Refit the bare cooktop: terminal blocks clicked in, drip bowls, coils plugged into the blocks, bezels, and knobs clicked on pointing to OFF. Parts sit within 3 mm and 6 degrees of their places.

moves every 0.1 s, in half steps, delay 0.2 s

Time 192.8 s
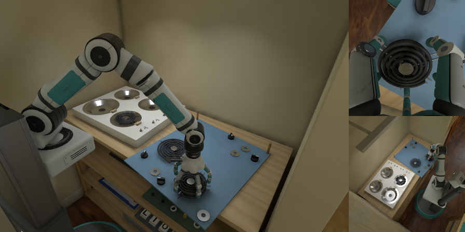C531 R524674408500600500581500559139t500422647i571477647m546563647r455562647l427476647e452540412

Rt500503500i500499500r500501500l498500500
Rt500504500
Rt500499500m498497500
Rt500499500m501501500
R498498501t500509500i487505501m493490501r508489501l513504501
Rt500519500i473509500m485479500r516477500l527509501
Rt500526500i465512498m479470498r522469498l536511499
Rl534511499
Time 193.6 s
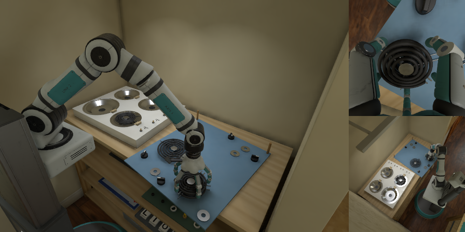C531 R524675408500600500581500559132t500425647i569477647m543559647r456561647l428477647e452540412

hold
hold
R498482499
R495464503
R491446518500504500500
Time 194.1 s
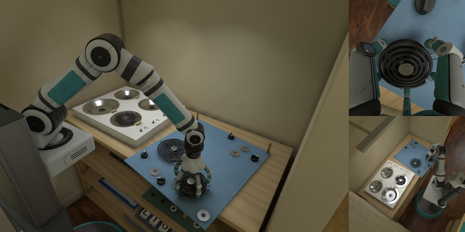C531 R524674409500600500581500559129t500427647i568478647m542558647r457559647l429477647e452540413

R484436541499510502500
R475444572498518499500
R466462596498524499500
R460480609499526502500
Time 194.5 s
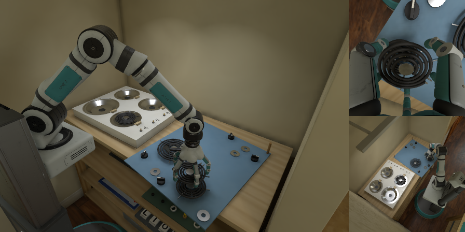C531 R522663415500600500584500555129t500427647i568478647m542558647r457559647l429477647e446535415

R460490611499526502500
R462494612500526500500
R460494611502526501500
R460494611502526501500
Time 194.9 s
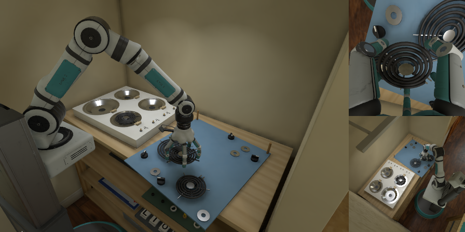C531 R514660439499600499593501537129t500427647i568478647m542558647r457559647l429477647e440530425

R460494611501526502500
R459494613501528502500
R460494611500528500500
R460494611500526500500
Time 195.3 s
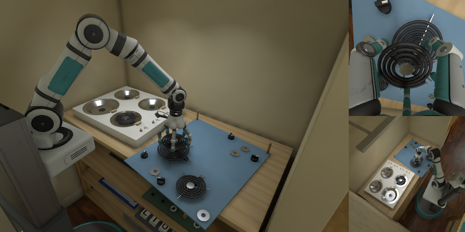C531 R506659464498600499598502518129t500427647i568478647m542558647r457559647l429477647e436529435

R462494612502526501500
R462494612502528501500
R462494612502528501500i466510497r522471498
R460494611501526502500
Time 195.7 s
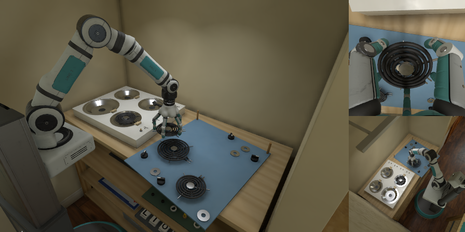C531 R497659489498600499600502497129t500427647i568478647m542558647r457559647l429477647e433530445

R462494612501526502500
R462494612502526501500
R462494610502526501500
R460494609502528501500
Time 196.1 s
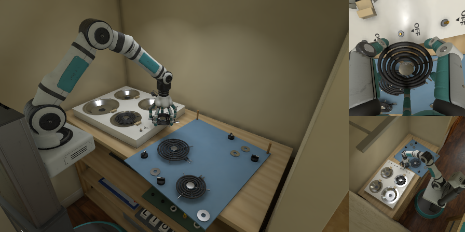C531 R489658514497600500597503476129t500427647i568477647m542558647r458560647l429477647e431535457

R462496612502528501500
R462496612502526501500
R462494610502526501500
R462494610502526501500
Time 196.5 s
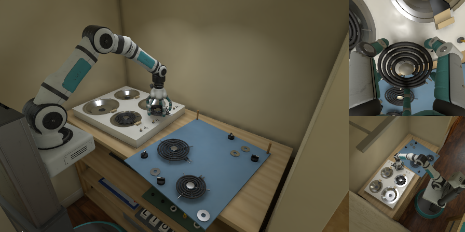C531 R481658539496600500590503457129t500427647i568477647m542558647r458560647l429477647e429542468

R462494610501526502500
R463494608501526502500
R464494602502526501500
R470494589502522499500
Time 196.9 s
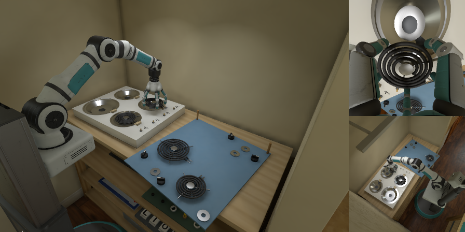C531 R472657564495600501579504439129t500427647i568477647m542558647r458560647l429477647e426554481

R476494570502518501500
R484494547502512501500
R492494527502506501500
R497494512
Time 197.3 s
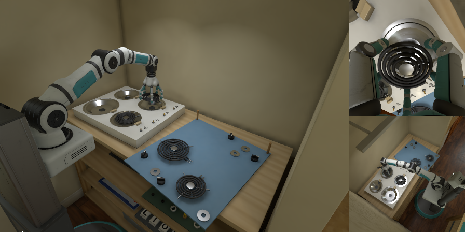C531 R466657583495600502569505428129t500427647i568477647m542558647r458560647l429477647e424570491

hold
hold
Ri466511497m479473497
hold
hold
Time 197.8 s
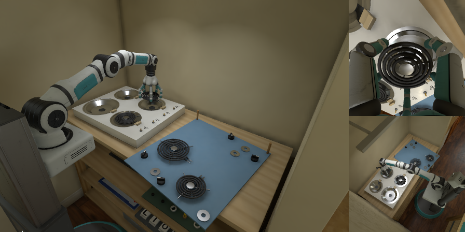C531 R465657586495600503568505427129t500427647i568477647m542558647r458560647l429477647e424576493

R502496494
R502496492
R502496492
hold
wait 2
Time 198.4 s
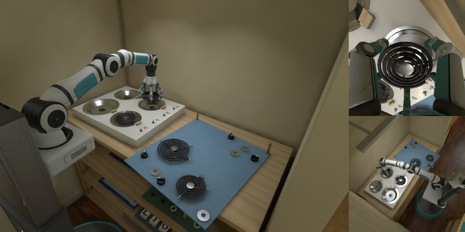C531 R465657585495600503568505427129t500427647i568478647m542558647r457559647l429477647e424575493

B500504500
B501513500
B503525500
B505538500
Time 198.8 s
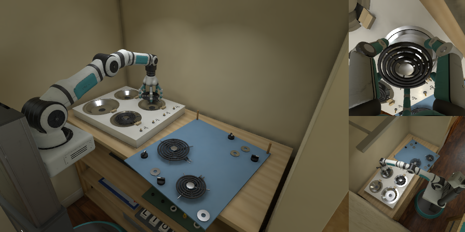C531 R465657585495600503568505427129t500427647i568478647m542558647r457559647l429477647e423575493

B505548500
B506556499
R497494497501502498500 B507560499
B507563500
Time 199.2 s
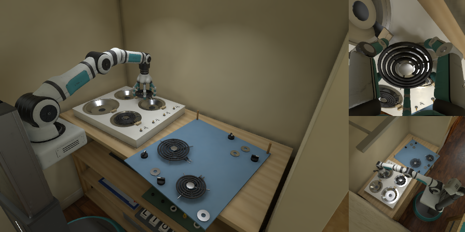C531 R451657597495600503568505427129t500427647i568478647m542558647r457559647l429477647e411576503

R499498496500500500500 B506562500
B506559500
B506553500
R504494495 B505545500
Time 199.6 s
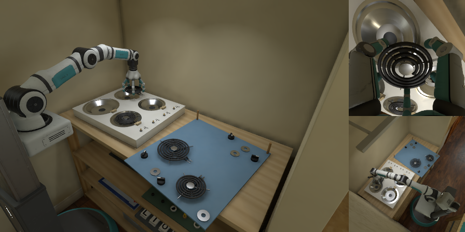C531 R429657613496600503567505426129t500427647i568478647m542558647r457559647l429477647e390575519

B504534499
B502523500
B501510500
hold
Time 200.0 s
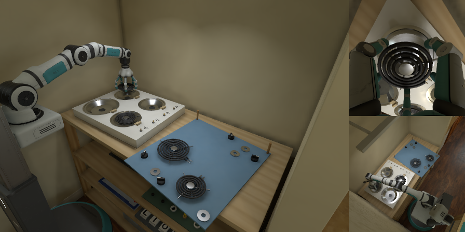C531 R415657625496600503567505426129t500427647i568478647m542558647r457559647l429477647e374575532

hold
hold
hold
hold
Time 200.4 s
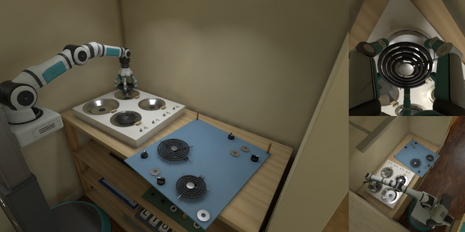C531 R415657625496600503567505426129t500427647i568478647m542558647r457559647l429477647e372575533

Ri467511497m480472498
hold
hold
hold
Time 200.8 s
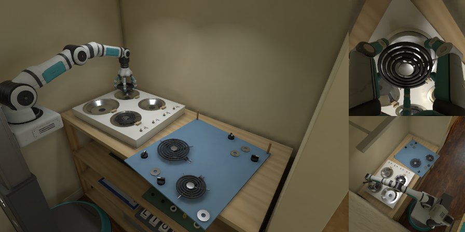C531 R414657625496600503567505426129t500427647i568478647m542558647r457559647l429477647e372575533

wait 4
R497508497
R494522498
R494534500500498500500
R494536500
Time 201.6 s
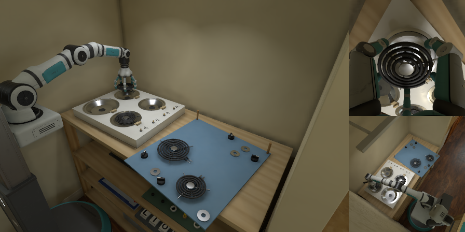C531 R414658625496600503567505426129t500427647i568478647m542558647r457559647l429477647e372575533

R496534499
R499526496
R501516496
R499508496
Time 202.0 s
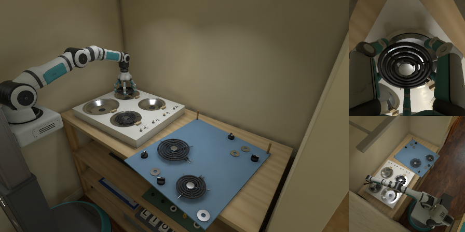C531 R412666626496600503568505427129t500427647i568478647m542558647r457559647l429477647e372579535

R499502496
hold
hold
hold
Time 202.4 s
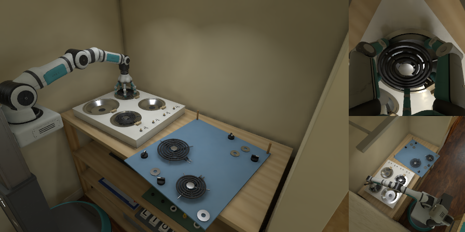C531 R412669626496600503568505427129t500427647i568478647m542558647r457559647l429477647e372581535

R501496496
R504496495
R506496493
R507496491501498498500
R507496491
R507496491
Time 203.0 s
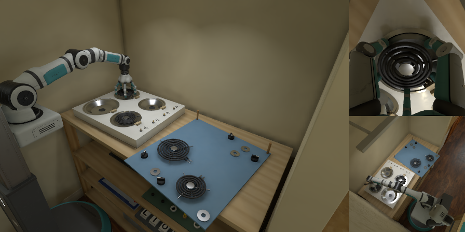C531 R413669626496600503568505427129t500427647i568478647m542558647r457559647l429477647e372581535

R507496491
R507498491499500498500
R506498493
R504500495499500498500
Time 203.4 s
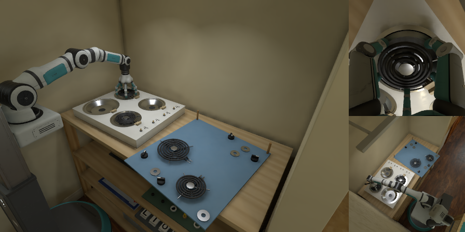C531 R415669625497600503568504427129t500427647i568478647m542558647r457559647l429477647e373580534

R502500494499500498500
R501500496497500497500
hold
R499498496
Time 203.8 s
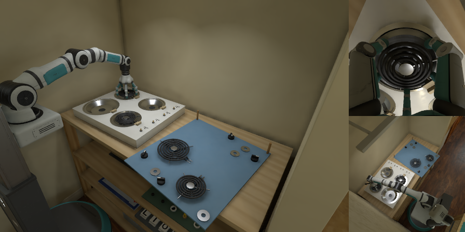C531 R415670624499600501568502427129t500427647i568478647m542558647r457559647l429477647e373580535

hold
hold
hold
R501498496t500512500i483505500m490486500r511485501l517506501
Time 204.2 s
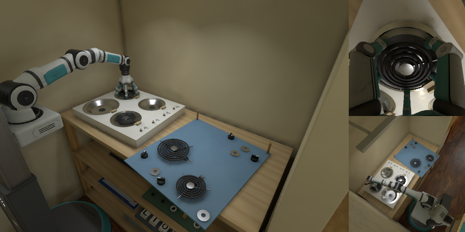C531 R416671624500600500568500427129t500427647i568478647m542558647r457559647l429477647e372581535

Rt500499500i500500501m500500501r500500501l500500501
Ri501500500m500501500r500501500l499500500
Rm500501500
Rt500500501i500501500m501501500r500501500l501500500
Rt500499500i501500500m501501500l499500500
Rt500496500i505498500m503505500r497503500l496499500
Rt500493500i508497500m506508500r496504500l493498500
Rt500495500i506498500r497503500
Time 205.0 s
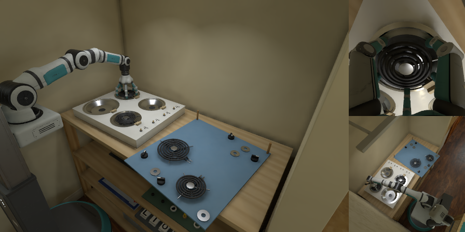C531 R415671624500600500568500427134t500424647i570477647m543559647r456562647l427476647e372581535

Rt500498500m502502500l498499500
Rt500500499m500500499l501500500
Rl502500500
Ri501500499
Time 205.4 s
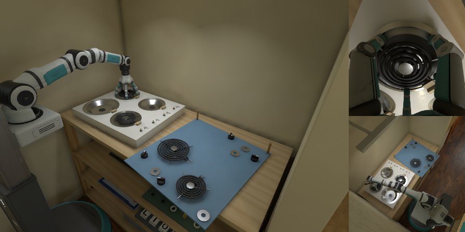C531 R416671624500600500568500427146t500419647i576475647m547565648r453565647l420474647e372581535

Rl502500499
hold
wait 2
R501480496t500497500i504499500m502503500r498503500l496499500
R502462494t500494500i507498500m504506500r496506499l493498500
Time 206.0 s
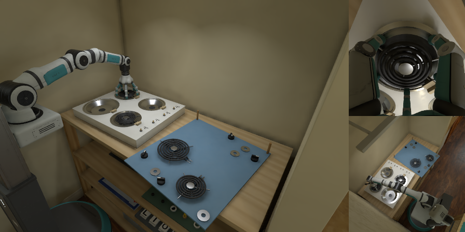C531 R416671624499600500568500427146t500419646i577475646m547565647r453565647l424475646e372581535

R506440481t500492500i508497500m505507500r495507499l492498500
R512432464500498500500r497505500
R525440434501494498500r498502500
R535460408500492500500
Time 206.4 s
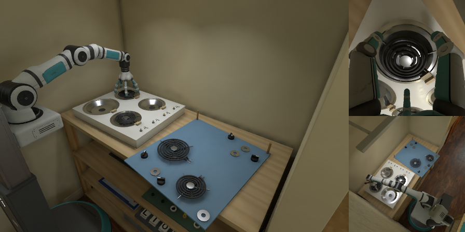C531 R417662622500600500569501427158t500411646i585472646m552572646r448572646l416472646e372576533

R544478392500490500500
R546496384500490500500
R546506382500490500500
R546506382498488501500
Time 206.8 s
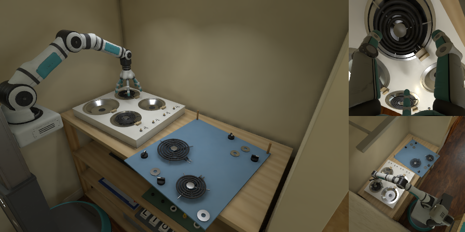C531 R424655602500600501573500432158t500410646i586472646m553573647r447573646l415472646e374555523

R548506383498488501500
R548508383500490500500
R547508380500490500500
R546508382498490499500
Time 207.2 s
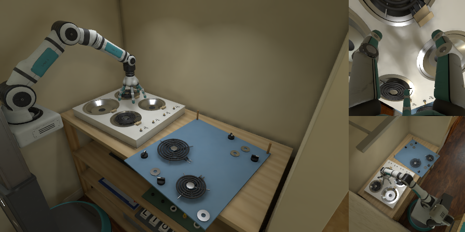C531 R435656576500600501579501438158t500410646i586472646m553573647r447573646l415472646e377543510

R546508382498490499500
R546508382498490499500
R546508382500490500500
R546508384500490500500
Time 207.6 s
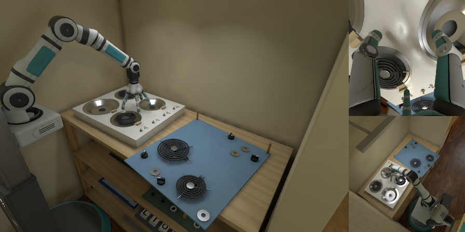C531 R445659551500600501583501445158t500410646i586472646m553573647r447573646l415472646e381537498

R548508385499490498500
R546508382498488499500
R546508382498488499500
R546508384500490500500
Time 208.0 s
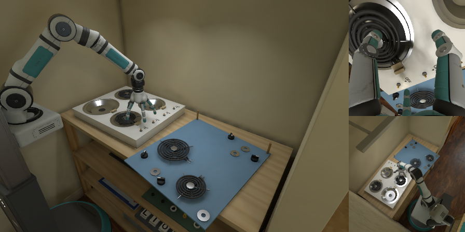C531 R456661525500600501588500452158t500410646i586472646m553573647r447573646l415472646e386534487

R544508384500490500500
R544508384498490499500
R546508384499490498500
R546508384499490498500
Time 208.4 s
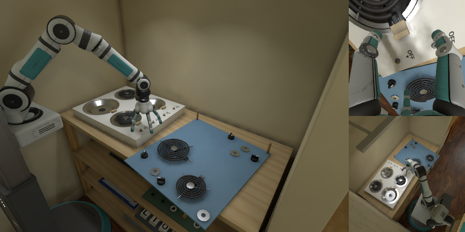C531 R466663499500600501591501459158t500410646i586472646m553573647r447573646l415472646e391534476

R546508384498490499500
R544508384498490499500
R544508384500490500500
R546506384501490498500
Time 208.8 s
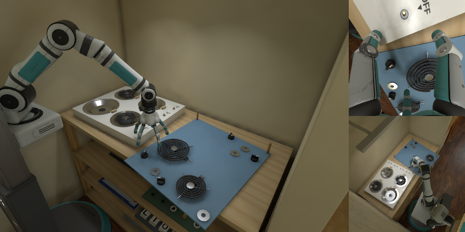C531 R476665474500600501594500467158t500410646i586472646m553573647r447573646l415472646e397538466

R543506386499490498500
R542508391498490499500
R535506406498490499500
R528504423498492499500
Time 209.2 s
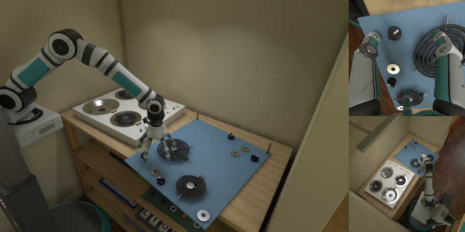C531 R486667449500600501597500474158t500410646i586472646m553573647r447573646l415472646e403544454

R517502447
R511500468501498498500
R504498485
hold
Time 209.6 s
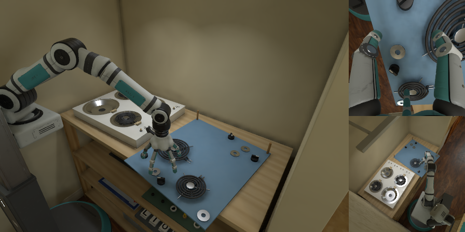C531 R492669434500600501598500479158t500410646i586472646m553573647r447573646l415472646e407551446

R498498501498500499500
hold
hold
R498498499
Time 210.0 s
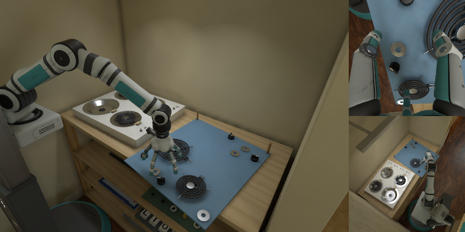C531 R493669432500600500598500480158t500410646i586472646m553573647r447573646l415472646e407551445

hold
R498498501
R495498503
R495498503
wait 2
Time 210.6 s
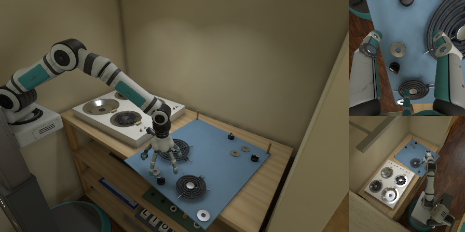C531 R493669433500600500598500480158t500410646i586472646m553573647r447573646l415472646e407551446

hold
B499495500
B498485500
B497473500
R503502497 B496463500
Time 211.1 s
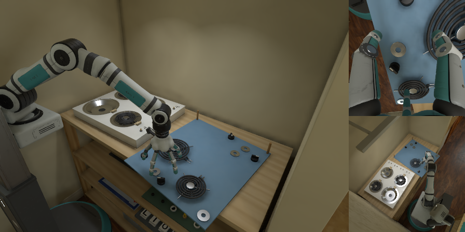C531 R493668432501600500598499480158t500410646i586472646m553573647r447573646l415472646e408551445

B495456500
B495452500
B495452500
B495456500
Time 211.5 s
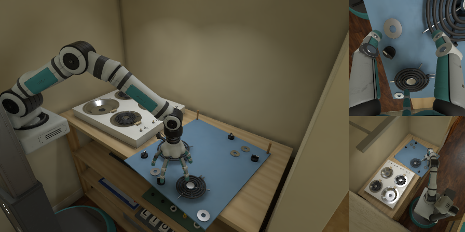C531 R507669422500600500598500480158t500410646i586472646m553573647r447573646l415472646e420551436

B496463500
B497472500
B498483500
hold
